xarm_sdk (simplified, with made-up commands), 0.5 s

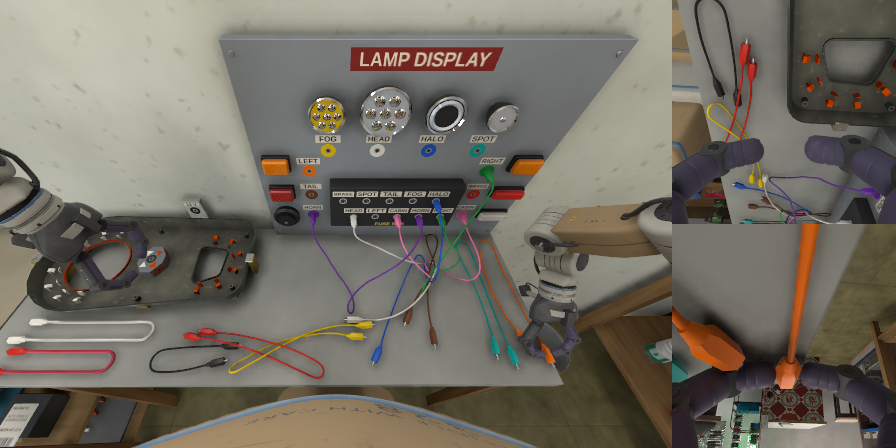R 221 -462 851, -63 -3 -78, 5 -100 0, 15, tips 0 -13 129, 0 18 131. L 323 351 1069, 4 -30 -95, 99 12 0, 26, tips 0 22 130, 0 -21 130. Base. Head 0 50. Camera 92 2 1471, 64 0 -77, 0 -100 0
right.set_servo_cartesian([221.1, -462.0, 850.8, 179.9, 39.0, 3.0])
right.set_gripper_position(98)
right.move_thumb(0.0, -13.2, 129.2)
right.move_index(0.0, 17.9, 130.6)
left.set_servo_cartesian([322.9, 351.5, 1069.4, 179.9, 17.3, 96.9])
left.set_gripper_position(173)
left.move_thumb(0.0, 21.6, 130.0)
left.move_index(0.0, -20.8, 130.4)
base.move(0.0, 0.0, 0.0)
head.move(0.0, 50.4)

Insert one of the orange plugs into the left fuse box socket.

right.set_servo_cartesian([220.6, -463.7, 848.3, 179.7, 38.9, 2.9])
right.set_gripper_position(0)
right.move_thumb(0.0, 2.7, 118.2)
right.move_index(0.0, -11.7, 111.2)
left.set_servo_cartesian([322.9, 350.1, 1069.9, 179.9, 17.2, 96.9])
left.move_thumb(0.0, 21.8, 130.1)
left.move_index(0.0, -20.9, 130.4)
